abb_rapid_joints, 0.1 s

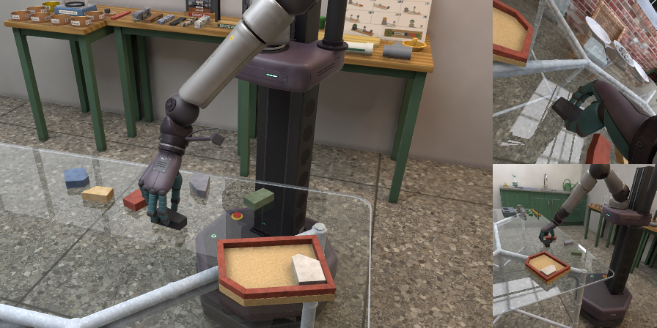R joints -42 72 -44 107 -41 -41 70, 558 73 31, 0 0 -100, 98 20 0, 32, tips 15 21 124, 24 68 126, 6 68 126, -9 40 61, -21 40 55. Torso joints 716. Base. Camera 1150 682 659, -71 -48 -51, -57 82 2
MoveAbsJ [-41.6,72.2,-44.1,106.6,-40.6,-40.7,69.7], vmax, fine, tool0;
g_MoveTo 32.5;
Set_thumb [15.0,20.8,124.4];
Set_index [23.9,68.2,125.8];
Set_middle [6.1,68.4,125.5];
Set_ring [-9.4,40.1,60.6];
Set_little [-20.9,39.8,54.5];
Set_torso [716.5];
Set_base [0.0,0.0,0.0];

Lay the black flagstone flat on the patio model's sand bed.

MoveAbsJ [-46.1,66.7,-42.4,107.0,-41.3,-30.2,76.0], vmax, fine, tool0;
g_MoveTo 16.7;
Set_thumb [16.6,39.4,120.4];
Set_index [22.8,59.4,123.8];
Set_middle [5.7,58.8,122.4];
Set_ring [-9.5,40.2,58.5];
Set_little [-20.7,40.0,53.2];
Set_base [0.0,-0.1,0.0];
